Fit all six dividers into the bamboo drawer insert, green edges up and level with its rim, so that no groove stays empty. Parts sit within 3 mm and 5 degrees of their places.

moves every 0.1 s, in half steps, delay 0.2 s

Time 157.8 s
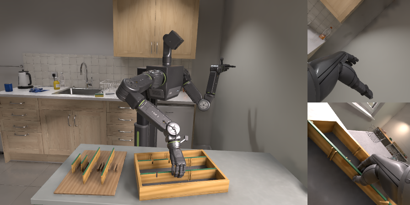C514 R533637451500600502527502404004t512530605i518548606m503547605r489545602l477543592e468550497 L661526667599497512512500401081t513510603i518411604m503410605r489410602l476412586e600599624

Rr500508500l500511500
hold
Rt500499500l500507500
hold
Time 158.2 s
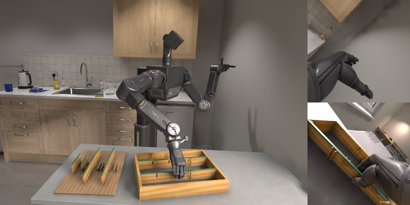C514 R533637451500600502527502404016t512525605i518553606m503553605r489553602l477552592e469550497 L662526667599497512512501401081t513510603i518411604m503410605r489410602l476412586e600599624

hold
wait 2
R500468504
R494440503499504502500
R462416499492518502500
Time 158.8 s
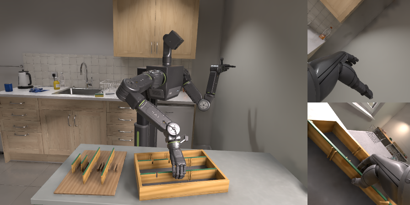C514 R533637451500600502527502404017t512524605i518554606m503554606r489554602l477556592e469550497 L662526667599497512512501401081t513510603i518411604m503410605r489410602l476412586e600599624

R421410495485536506500
R383418492481554510500e426484546
R360430493479566513500e428490547
R350444499481574514500e436494545
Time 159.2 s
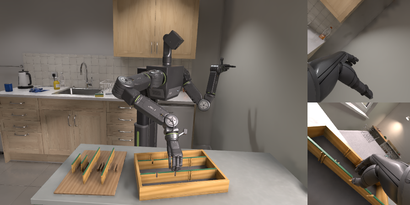C514 R527625450498600498517498402017t512524605i518554606m503554606r489554602l477556592e462547500 L662526667599497512512501401081t513510603i518411604m503410605r489410602l476412586e600599624

R348454502483578514500e449496543
R355464506486576513500
R363472511491574511500e473474524 Le498498499
R378480514494568510500e492448510 Le498500499
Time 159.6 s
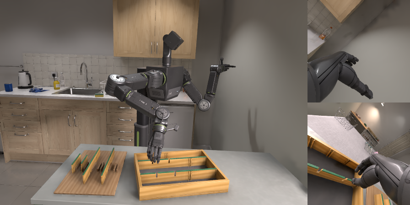C514 R504616449489599490480488403017t512524605i518554606m503554606r489554602l477556592e452546507 L661526667599497512512501401081t513510603i518411604m503410605r489410602l476412586e601599624

R390486517495564509500e508430498
R391490519496564507500e517422494
R386494524498568503500e518426496
R378498531500574500500e519432499
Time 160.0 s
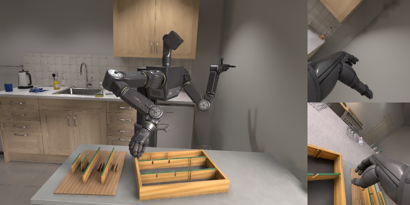C514 R485613451482598492448484416017t512524605i518554606m503554606r489554602l477556592e448540510 L661526667599497512512501401081t513510603i518411604m503410605r489410602l476412586e601599624

R375504536501580498500e518438501
R377514544499582493500e521442500
R384524552498580487500e522450498
R397536562495578481500e511460504
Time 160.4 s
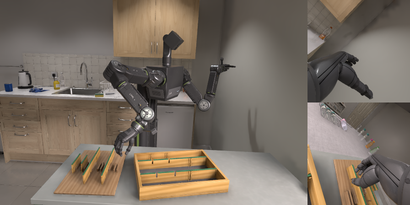C514 R467614456480598500420484442017t512524605i518554606m503554606r489554602l477556592e450529510 L661526667599497512512501401081t513510603i518411604m503410605r489410602l476412586e601599624

R411546570493572476500
R434550569491560475500
R456548563490544476500
R477534545492528482500
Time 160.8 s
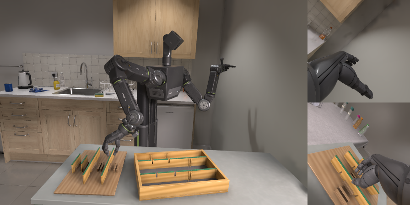C514 R452620465492600503403492478017t512524605i518554606m503554606r489554602l477556592e453522511 L662526667599497512512501401081t513510603i518411604m503410605r489410602l476412586e601599624

hold
hold
hold
hold
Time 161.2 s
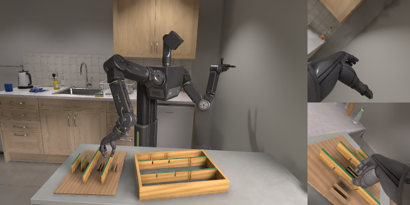C514 R448625471501600500400501494017t512524605i518554606m503554606r489554602l477556592e451521512 L661526667599497512512501401081t513510603i518411604m503410605r489410602l476412586e601599624

hold
R496514503500498500500
R495530502
R495544502
R497548501
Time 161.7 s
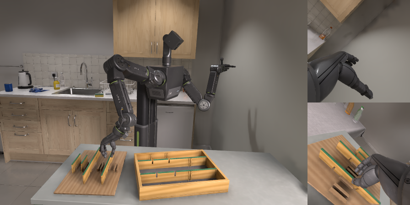C514 R448626471502600500400502494017t512524605i518554606m503554606r489554602l477556592e451521512 L662526667599497512512500401081t513510603i518411604m503410605r489410602l476412586e601599624

R499544502
R501536503
R501526503
hold
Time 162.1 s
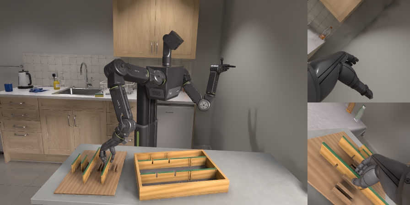C514 R448634471502600500400502494017t512524605i518554606m503554606r489554602l477556592e452526509 L662526667599497512512501401081t513510603i518411604m503410605r489410602l476412586e601599624

hold
R498502503
hold
Rt500507500i500493500m500494500r500494500l500494500
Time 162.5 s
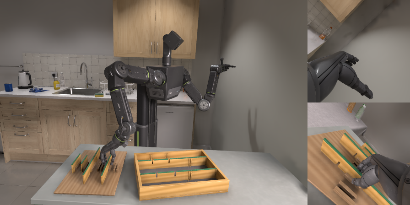C514 R448636471502600500400502494017t512524605i518554606m503554606r489554602l477556592e453528508 L662526667599497512512501401081t513510603i518411604m503410605r489410602l476412586e601599624

hold
Rt500507500i500493500m500494500r500494500l500494500
Rt500506499i500493499m500494499r500494500l500494500
Rt500501499i500494499m500494499r500494500l500494500
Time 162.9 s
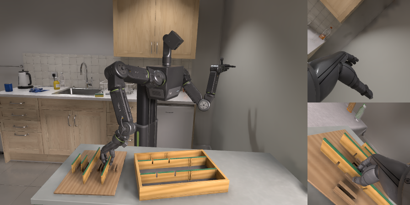C514 R448637471502600500400502494006t512530605i518548606m503549606r489549602l477551592e453529508 L662526667599497512512501401081t513510603i518411604m503410605r489410602l476412586e601599624

Rt500504499i500497499m500499500r500493500l500493500
Rt501509497i499496498m500500499
hold
R501496503t501510497m500499499r501497499l500498499
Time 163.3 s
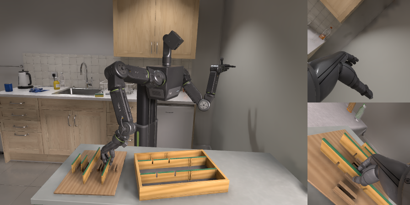C514 R448637471502600500400502494003t512530605i518545606m503545605r489543603l477544592e453529508 L662526667599497512512501401081t513510603i518411604m503410605r489410602l476412586e601599624

R501494503t501509498i500495499r501496498
R499486502
R499474502
R501456503
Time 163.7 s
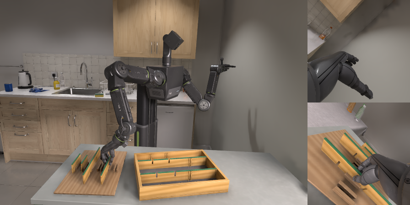C514 R448636471502600500400502493002t513531605i518545606m503545605r489542603l477541592e453528508 L662526667599497512512501401081t513510603i518411604m503410605r489410602l476412586e601599624

R501438503
R501424503
R500422504
R498432503t499509497r500499499
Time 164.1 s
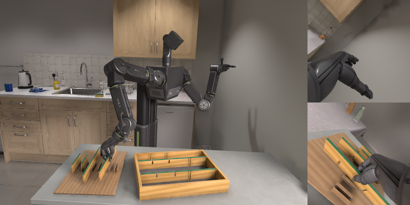C514 R448630471502600500400501493002t513531605i518546606m503545604r489541603l477541591e452525510 L662526667599497512512501401081t513510603i518411604m503410605r489410602l476412586e601599624

R499448502
R499466502
hold
hold
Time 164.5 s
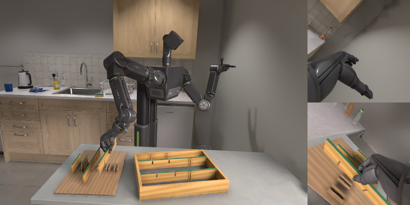C514 R448620471502600500400501494001t513531605i518546606m503545604r489541602l477541591e451517514 L661526667599497512512501401081t513510603i518411604m503410605r489410602l476412586e601599624

hold
hold
R508494502500486500500
R516492500500472500500
R529490498500454500500
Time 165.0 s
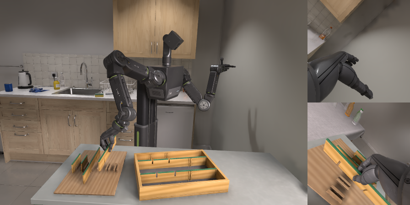C514 R448619471502600500400502494001t513531605i518546606m503545604r489542602l477541591e450516515 L662526667599497512512501401081t513510603i518411604m503410605r489410602l476412586e601599624

R537490495500440500500
R542490494500430500500
R544488495500422500500
R544490495500420500500
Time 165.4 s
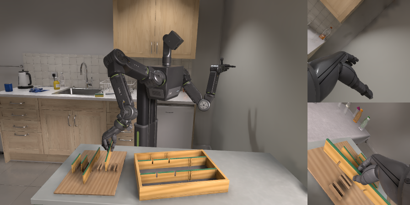C514 R451618470501600500403501475001t513531605i518546606m503545604r489542602l477541591e451514516 L662526667599497512512501401081t513510603i518411604m503410605r489410602l476412586e601599624

R547490494500420500500
R547492494498420499500
R547492494498420499500
R547494494499418497500
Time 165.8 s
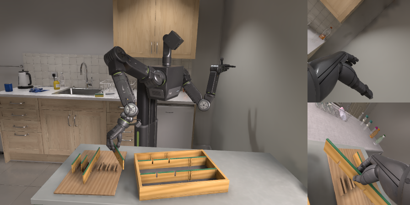C514 R458616469501600501422501438001t513531605i518546606m503545604r489542602l477541591e451511518 L662526667599497512512501401081t513510603i518411604m503410605r489410602l476412586e601599624

R547494494501420498500
R547496494501418498500
R547496494500420500500
R545496493498420499500
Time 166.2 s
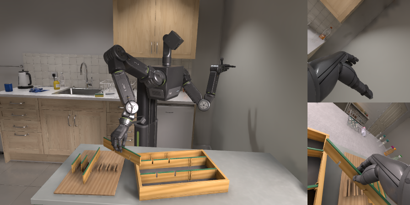C514 R465616467501600501455501411001t513531605i518546606m503545604r489542602l477541591e450509521 L662526667599497512512501401081t513510603i518411604m503410605r489410602l476412586e601599624

R545496493498420499500
R545498493499420497500
R546498496501418498500
R547498494501420498500
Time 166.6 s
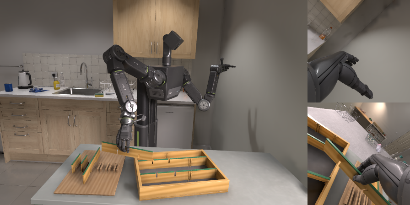C514 R473615466500600501496501400001t513531605i518546606m503545604r489542602l477541591e448509522 L662526667599497512512501401081t513510603i518411604m503410605r489410602l476412586e601599624

R547500494500420500500
R545500493500420500500
R545502493501420498500
R545502493501420498500
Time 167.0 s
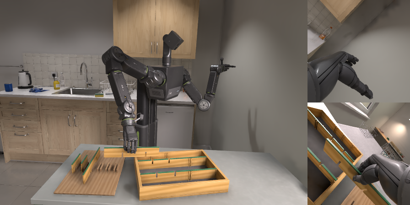C514 R480615465500600502538502407001t513531605i518546606m503545604r489542602l477541591e447511522 L662526667599497512512501401081t513510603i518411604m503410605r489410602l476412586e601599624

R545502493501420498500
R545504493498420499500
R547504494499420497500
R547506494501420498500t499508497i499494497r501499500e512546466
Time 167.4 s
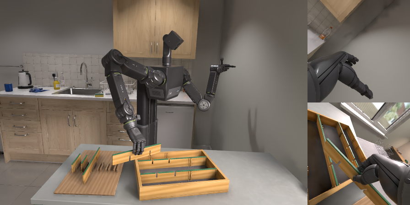C514 R487616463499600502573502431001t513531605i518546606m503545604r489542602l477541591e447515519 L662526667599497512512501401081t513510603i518411604m503410605r489410602l476412586e601599624

R547508494501420498500
R545510493500420500500
R545510493500420500500
R544512495500422500500
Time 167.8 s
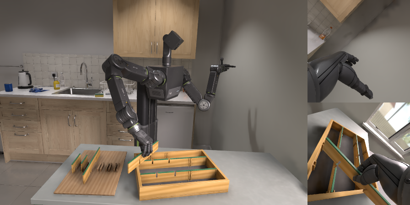C514 R495617462499600502595502468001t512531605i517545606m503545604r489542603l477541591e449522514 L662526667599497512512501401081t513510603i518411604m503410605r489410602l476412586e601599624

R541514496500426500500
R537514495500438500500
R529512498500450500500
R519508499500468500500
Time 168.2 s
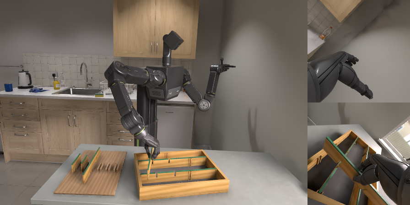C514 R501619460498600502599502510001t512531605i517545606m503545604r489542603l477541591e453530507 L662526667599497512512501401081t513510603i518411604m503410605r489410602l476412586e601599624

hold
hold
hold
hold
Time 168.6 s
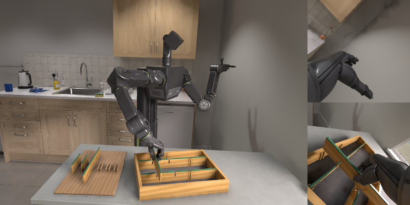C514 R505621459498600502595502531001t512531605i517545606m503545604r489542603l477541591e457536504 L662526667599497512512501401081t513510603i518411604m503410605r489410602l476412586e601599624

hold
R499500502498502499500
R499502502498504499500
R499506502
R499508502
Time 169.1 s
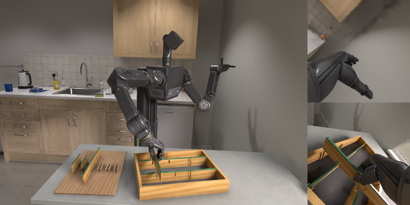C514 R505621459498600501595501532001t512531605i517545606m503545604r489542603l477541591e457537503 L662526667599497512512501401081t513510603i518411604m503410605r489410602l476412586e601599624

R500512504
R501512503
R501512503i500495499r500497499
R499510502
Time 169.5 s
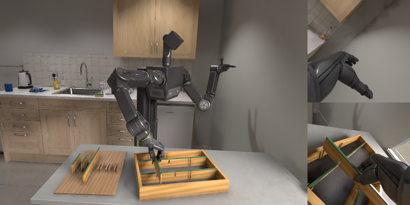C514 R505623459498600501595501531001t512531605i517545606m503545604r489542603l477541591e457537503 L662526667599497512512501401081t513510603i518411604m503410605r489410602l476412586e601599624

R498508503
R498508503496500500500
R500510504
R500512504494500499500
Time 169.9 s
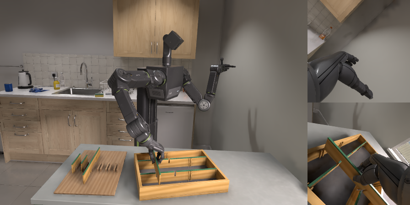C514 R505625459498600501595501531001t512531605i518546606m503545604r489541603l477541591e458538503 L662526667599497512512501401081t513510603i518411604m503410605r489410602l476412586e601599624

R498510503
R498506503
hold
hold
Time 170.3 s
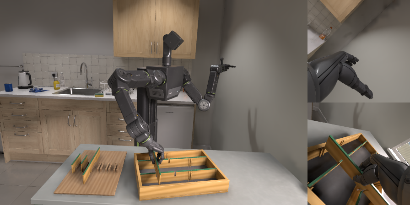C514 R505626459499600498595502530001t512531605i518546606m503545604r489541603l477541591e458538503 L662526667599497512512501401081t513510603i518411604m503410605r489410602l476412586e601599624

R501494503
R501488503
R499482502504496497500
R498478503507494495500
R498482503
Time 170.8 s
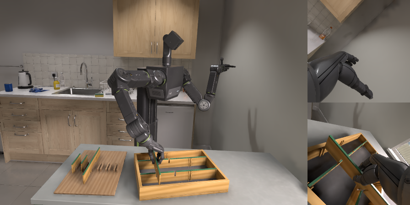C514 R505626459499600498595502530002t512531605i518546606m503545605r489541603l477541591e457538503 L662526667599497512512501401081t513510603i518411604m503410605r489410602l476412586e601599624

R498490503505496496500
R499498502
R499506502
R501510503
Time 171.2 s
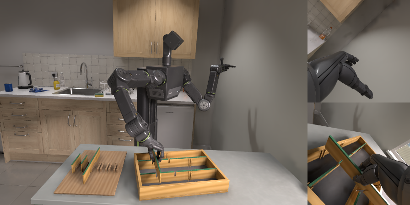C514 R505623460501600501594499533002t512531605i518546606m503545605r489541603l477541591e457538503 L662526667599497512512501401081t513510603i518411604m503410605r489410602l476412586e601599624

R499512502
R499510502
R499510502
R500510504497500501500t501507498r501497499
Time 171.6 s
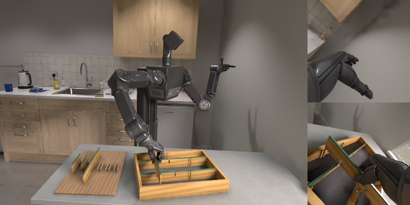C514 R505625459502600502594498533002t512531605i518546606m503545605r489541603l477541591e458539503 L662526667599497512512501401081t513510603i518411604m503410605r489410602l476412586e601599624

R500510504496500500500
R500508504494500499500
R500508504494500499500
hold
